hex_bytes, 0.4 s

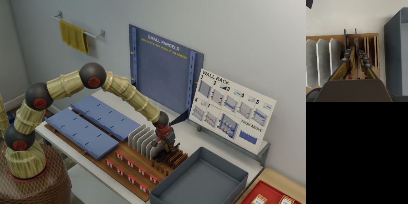R 104 1338 1362, 22 94 25, 74 0 -67, 14. Camera 1425, 0 60 80, 100 -1 0

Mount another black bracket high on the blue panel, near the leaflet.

800800800800800800FFF
